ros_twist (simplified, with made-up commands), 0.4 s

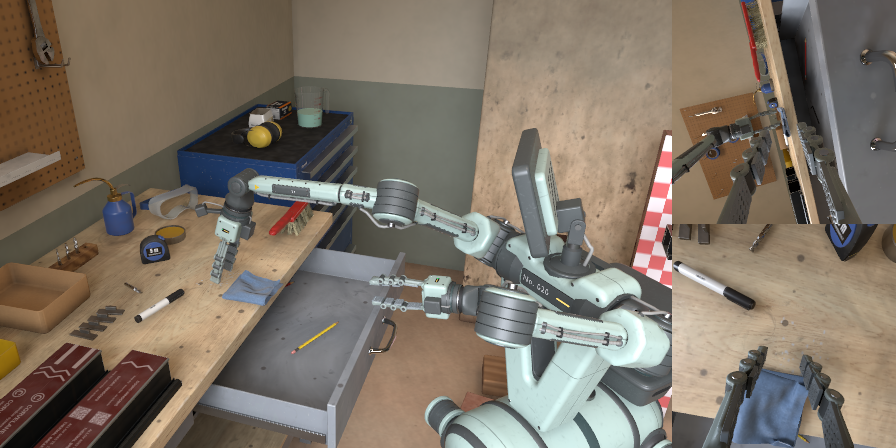R 669 -486 200, 22 -21 -95, -70 -71 0, 50. L 371 -249 187, 63 -76 -14, -9 11 -99, 40. Camera 979 731 926, -40 -80 -44, -89 45 0

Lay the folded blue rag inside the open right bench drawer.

right_twist: {linear: {x: -0.003, y: 0.001, z: -0.013}, angular: {x: 0.00, y: 0.00, z: -0.04}}
right_gripper: {position: 0.050}
left_twist: {linear: {x: 0.146, y: -0.125, z: -0.023}, angular: {x: 0.00, y: 0.00, z: 0.11}}
left_gripper: {position: 0.040}
